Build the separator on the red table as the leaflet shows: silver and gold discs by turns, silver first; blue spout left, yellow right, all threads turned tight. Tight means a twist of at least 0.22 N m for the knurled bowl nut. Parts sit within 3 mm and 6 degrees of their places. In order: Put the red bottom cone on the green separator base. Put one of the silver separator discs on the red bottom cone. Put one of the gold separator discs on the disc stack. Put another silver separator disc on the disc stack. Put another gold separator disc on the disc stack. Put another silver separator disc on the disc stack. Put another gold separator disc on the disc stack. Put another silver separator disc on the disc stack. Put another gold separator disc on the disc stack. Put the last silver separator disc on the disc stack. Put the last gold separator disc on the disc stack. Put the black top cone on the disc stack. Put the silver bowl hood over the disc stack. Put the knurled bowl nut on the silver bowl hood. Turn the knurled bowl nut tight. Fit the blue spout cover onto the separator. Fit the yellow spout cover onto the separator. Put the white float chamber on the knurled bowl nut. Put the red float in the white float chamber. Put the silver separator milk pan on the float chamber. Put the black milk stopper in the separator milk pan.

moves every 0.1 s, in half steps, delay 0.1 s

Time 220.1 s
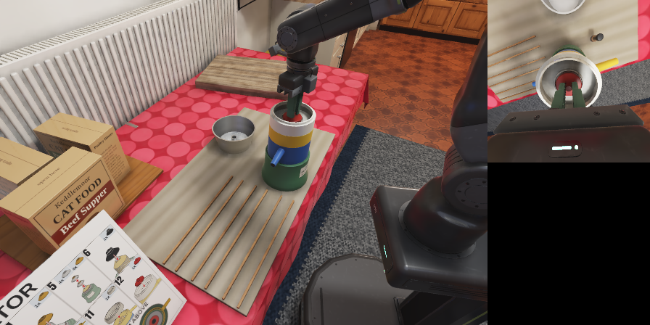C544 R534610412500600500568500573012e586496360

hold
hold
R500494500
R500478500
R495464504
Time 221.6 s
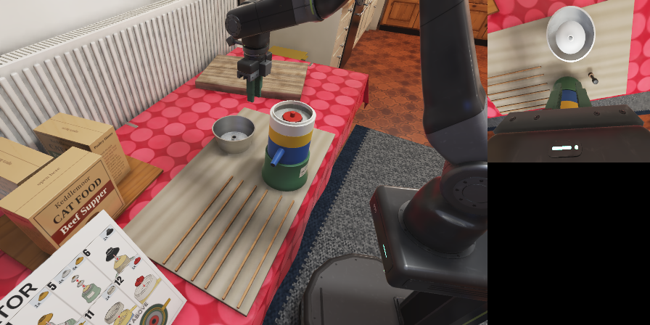C544 R506613438500600499557500582026e564510378

R445572552501490502500
R451578547501490502500
R457584542503490500500
R467586532503492500500
R478580520501494502500
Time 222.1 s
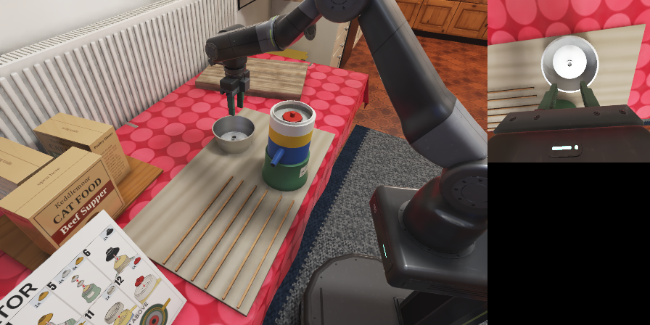C544 R492634452501600500550500587044e547529391

R488562510501494502500
R495542504
R499524498
hold
hold
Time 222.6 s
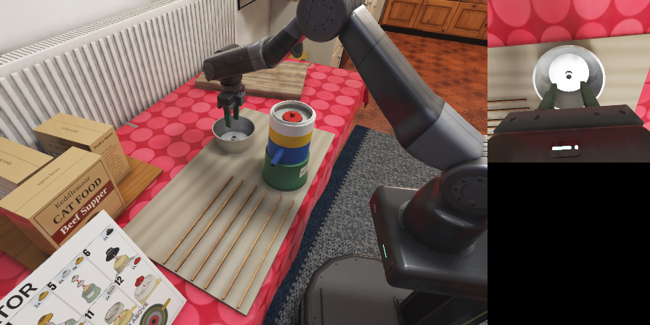C544 R489647454500600500547500588044e542540396

hold
R506516495
R509536495
R507556497
R503566497
R503564497
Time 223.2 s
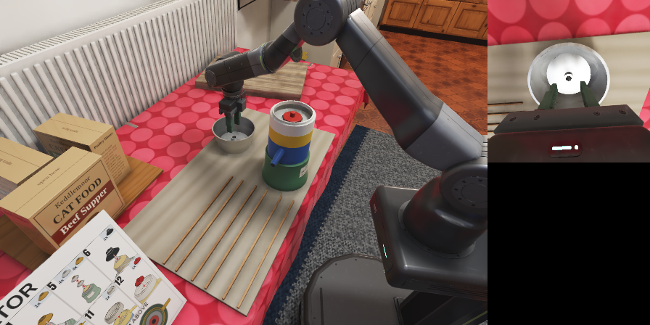C544 R490654454500600500547500588044e540543397

R502554499
R502536499
R500522497
hold
hold
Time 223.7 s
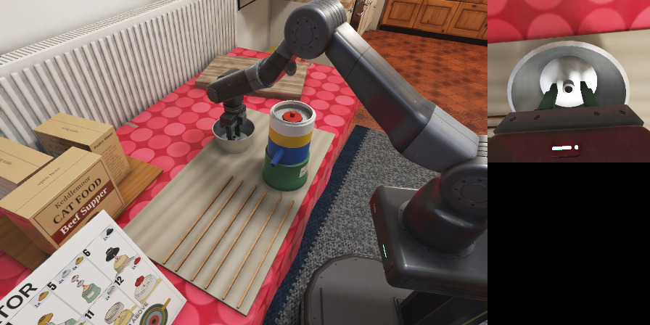C544 R490666454500600500547500588044e537550399

R502500499
R502500499500500500460
R502500499500500500460
R502500499500500500460
hold
hold
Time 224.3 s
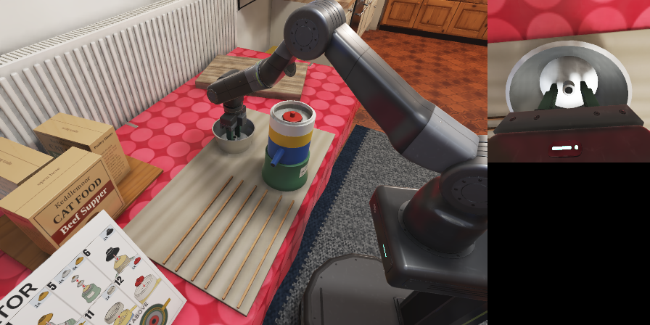C544 R490667454500600500547500588034e537550399

R502500499500500500476
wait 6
R500484497
R499464498
R498434501
R497412503
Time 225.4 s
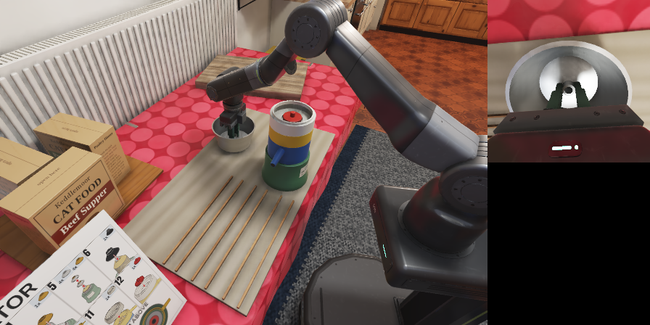C544 R490663454500600500547500588023e538548399

R497398503
R502396499
R508396494
R513396487
R519398479
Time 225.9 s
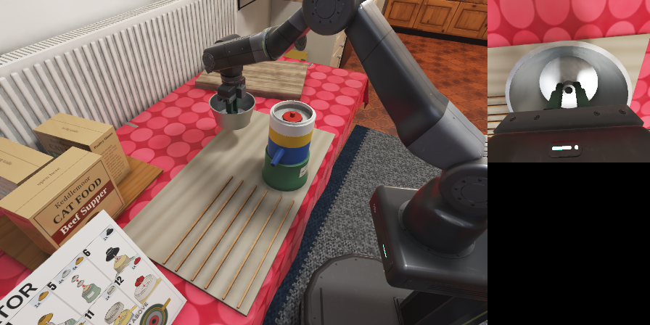C544 R490637454500600500547500588023e545535394

R527402473
R534408465
R541414459
R550420450
R557428444
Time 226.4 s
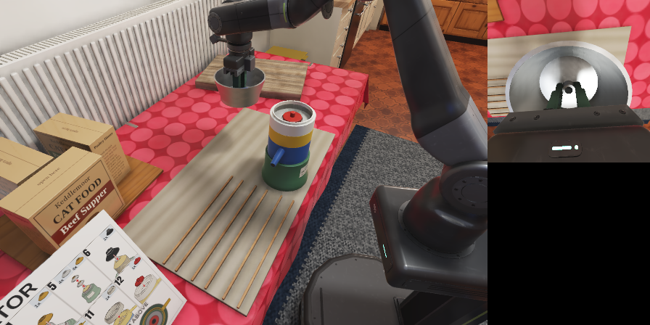C544 R497611447500600500547500588023e556518384

R564440439
R568452435
R572462430
R573472428
R574486426
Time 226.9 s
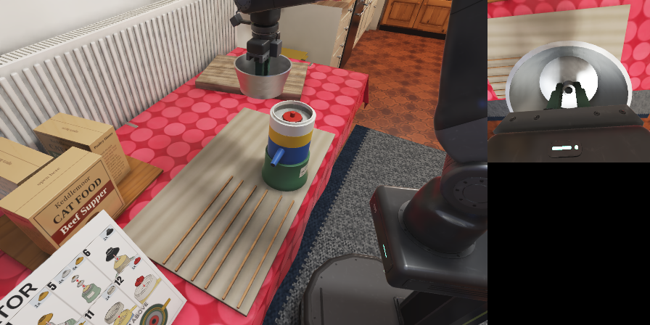C544 R515595430500600500547500588023e575502369

R574500426
R567512436
R552522450
R530526471
R514524486
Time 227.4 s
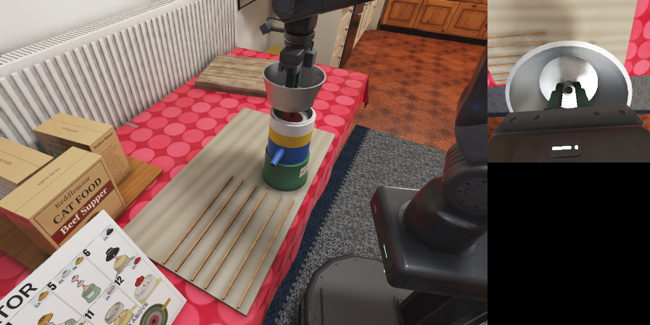C544 R533596413500600500547500588023e591494357

hold
R500504497
hold
hold
R503514500
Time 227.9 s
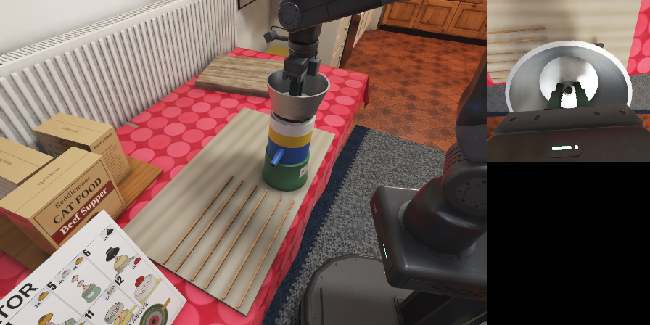C544 R534599411500600500547500588023e591494357

R501526502
R500526500
R500520497
hold
R502504499
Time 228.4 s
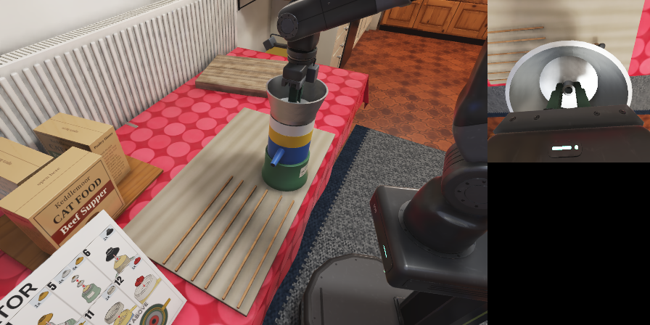C544 R534604412501600500547500588023e589495358

hold
hold
R502502499500500500520
hold
hold
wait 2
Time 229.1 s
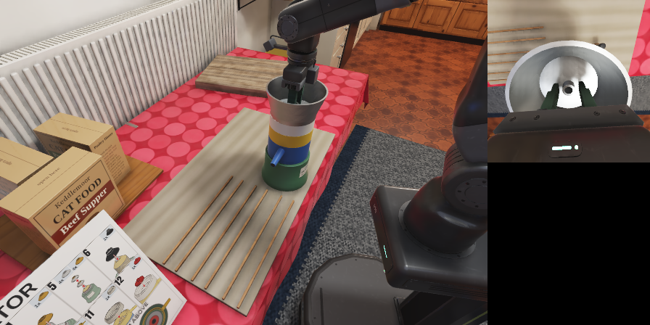C544 R534604412500600500547500588043e589495358

hold
R502498499
R502486499
R502468499
R500448497
R500434500501498502500
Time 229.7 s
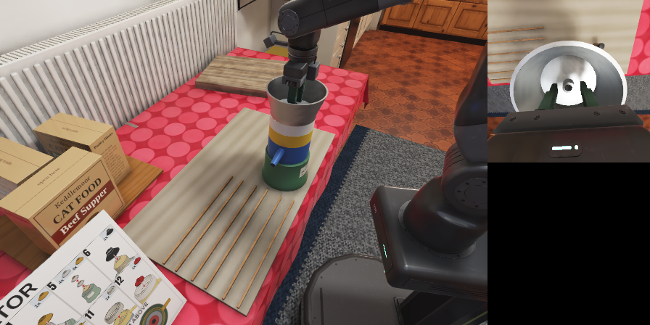C544 R534601412500600500547500588043e591494357

R501430504501494502500
R501434514501488504500
R501446543502474509500
R503460574504460512500
R504482594505450516500
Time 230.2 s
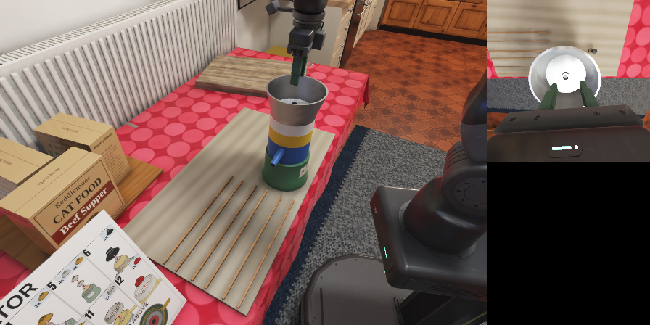C544 R534583416496600501537501593043e597493354

R503506600505444519500
R502532596503442520500
R502554583499440521500
R501572566496438521500
R500584551496436521500
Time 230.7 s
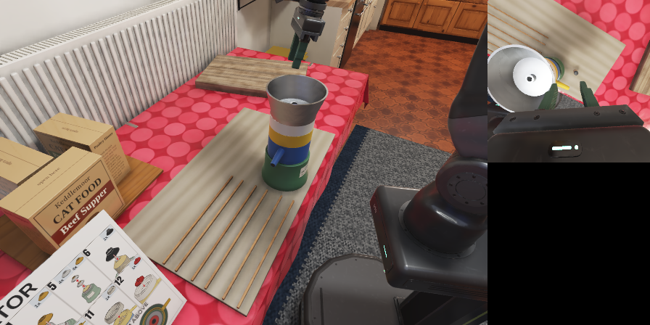C544 R535587441479598496486501599043e591497369

R501594533493436521500
R502600519491436520500
R502602509489438519500
R503602500487440516500
R504604492487442513500
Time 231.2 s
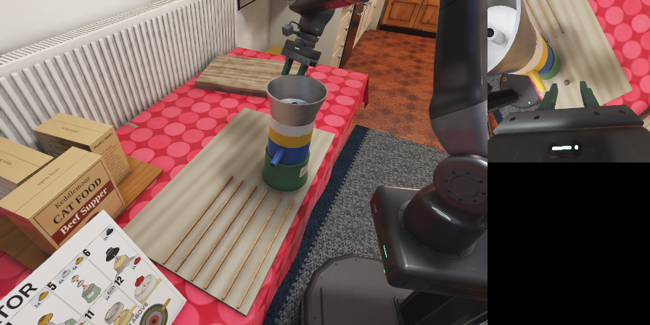C544 R535612451470591472433500574043e582509394

R503602488486446511500
R503590485488456507500
R503576485489466506500
R504552486493476503500
R504532492497486503500
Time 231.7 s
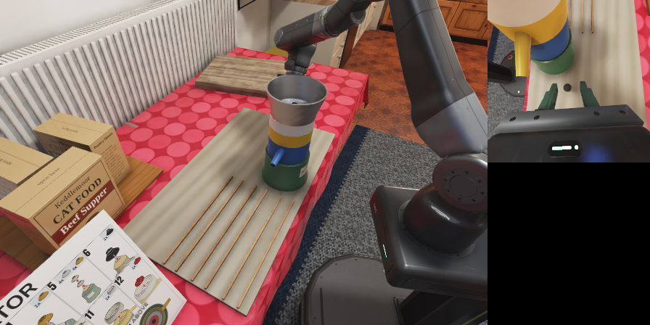C544 R535637448480584449407500537043e571528411

R502514496
hold
hold
R505516496
R506532495
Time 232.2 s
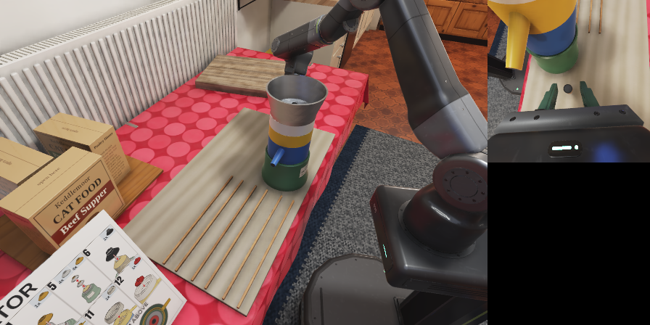C544 R535642447483583447405500531043e570531413

R505542493
R502542496
R502532499
R502520499
R503510497
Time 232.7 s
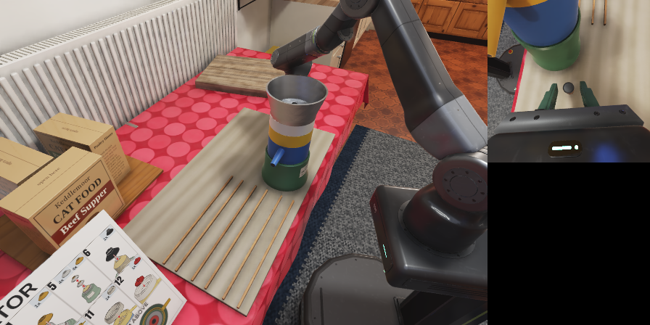C544 R536651447483583447405500531043e568536417

hold
hold
R502500499500500500469
hold
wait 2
R500500497
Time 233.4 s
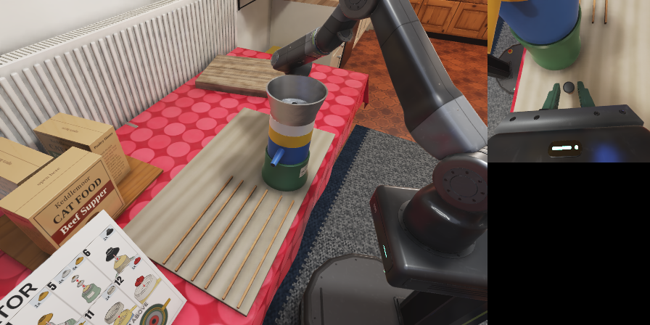C544 R536652447483583447405500531023e568537417

hold
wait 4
R502484499
R502464499
R501436502
R502416506
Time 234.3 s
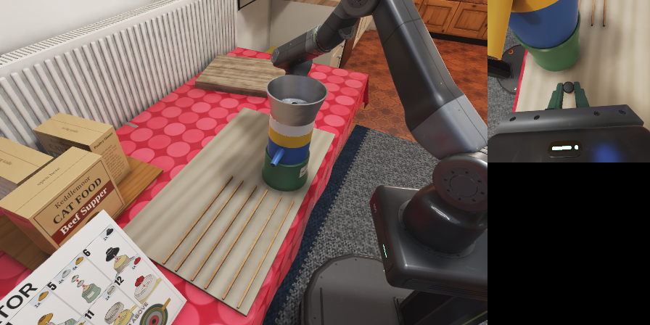C544 R536648447483583447405500531020e568534416

R503400507
R502396506
R501392502
R502392499
R502392496
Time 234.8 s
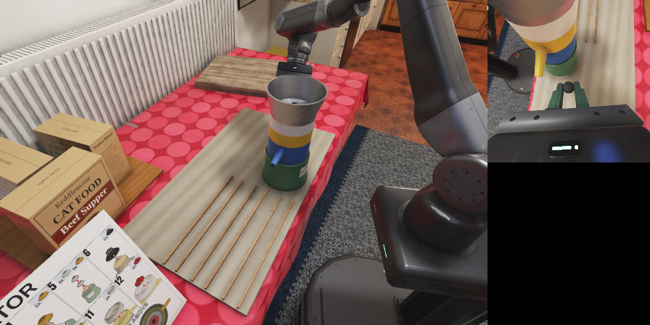C544 R536622448483583447405500531020e574522407

R501392492
R500392487
R499394480
R500396472
R500398464
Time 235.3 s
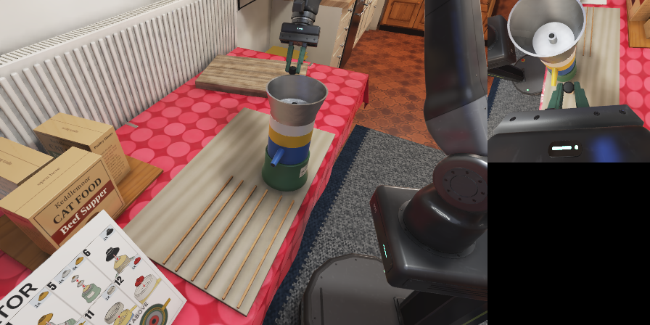C544 R536592446482583447405500531020e580511396

R498402456
R496410444
R496420428
R496434416
R495462404
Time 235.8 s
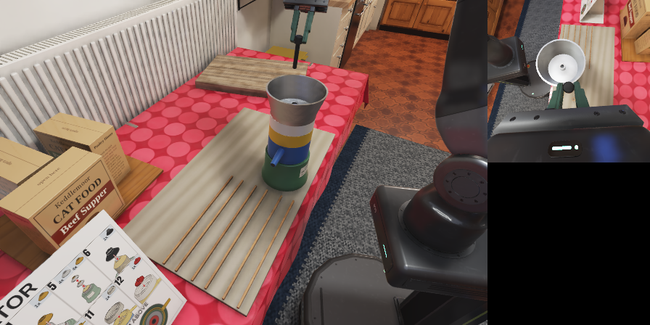C544 R535566433483583447405500531020e587502381

R494492403
R496530421
R497558448
R498570476
R501568492
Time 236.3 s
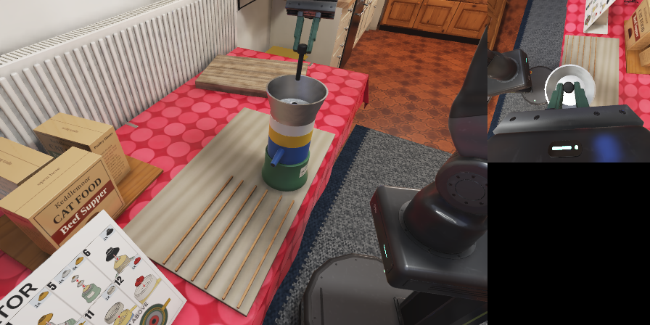C544 R534568412483583447405500531020e593496367

R502554499
R502534499
R500516497
R500506497
hold
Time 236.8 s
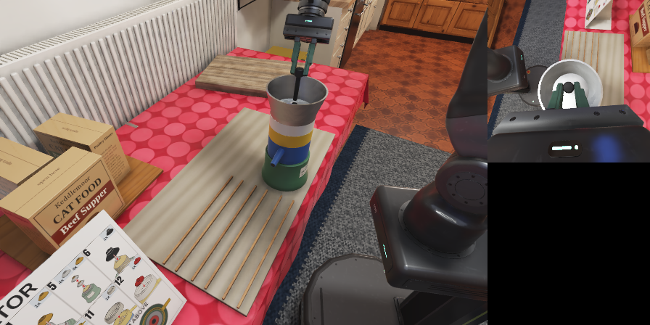C544 R534580411483583447405500531020e591497369

hold
R503510500
R503520500
R503526500
R502528499
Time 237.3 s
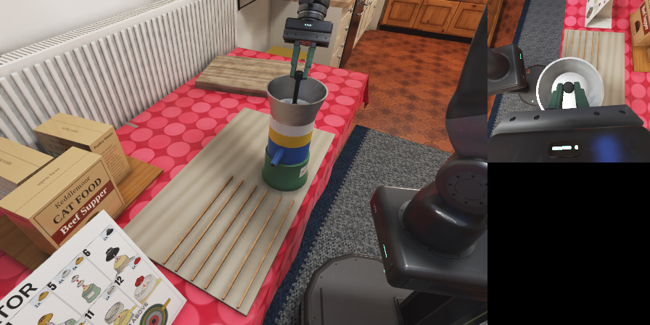C544 R534582411483583447405500531020e590497370

R500524497
R500518497
R500510497
hold
hold
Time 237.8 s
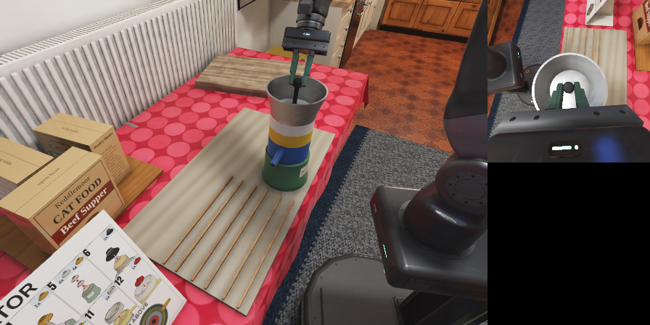C544 R534587411483583447405500531020e589498371

R502502499500500500521
hold
hold
hold
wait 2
R502498496
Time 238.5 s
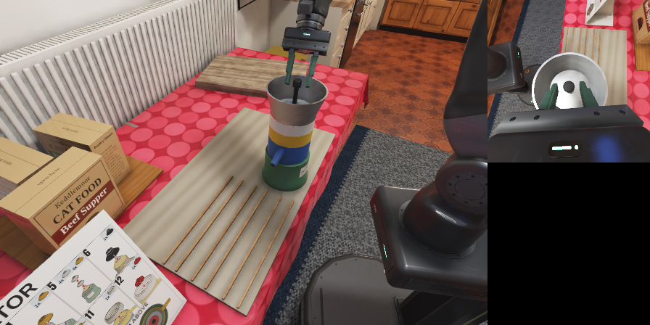C544 R534587411483583447405500531041e589498372

R502484496
R503470497
R513454507
R525442518500500500540
R546440535500500500540
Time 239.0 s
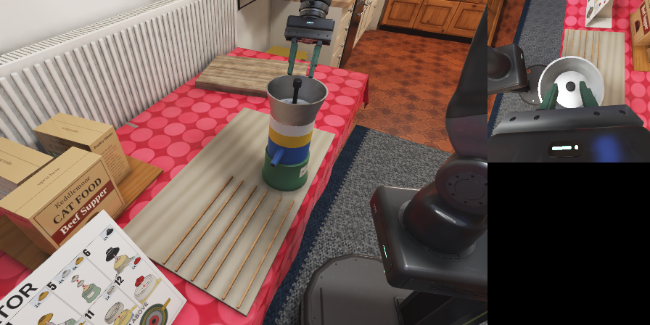C544 R536579413483583447405500531041e591497370

R562448548500500500540
R564458548500500500540
R555468540499500498540
R540480527499500498535
R524490517
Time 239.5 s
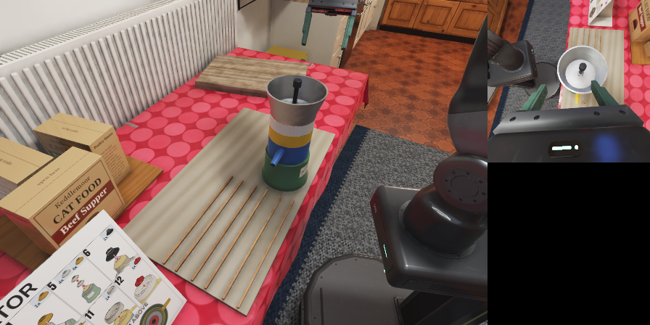C544 R550567425483583446405500531098e596496372

R511496507
hold
hold
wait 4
R500504497
hold
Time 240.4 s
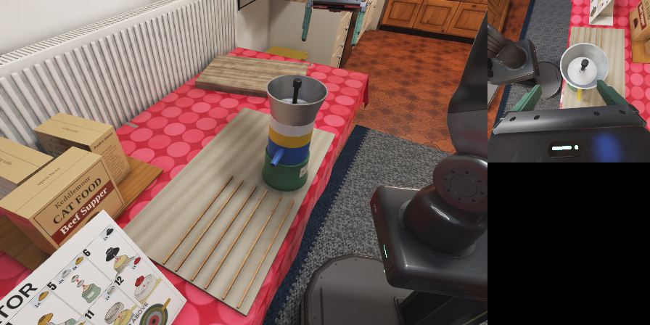C544 R552566426483583446405501531110e596497373

hold
hold
hold
hold
hold
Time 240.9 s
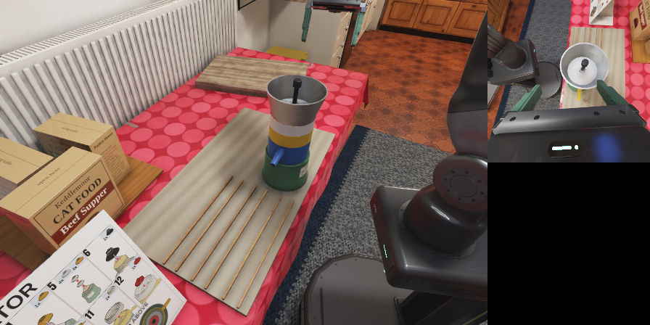C544 R552566426483583446405501531110e596497373

hold
hold
hold
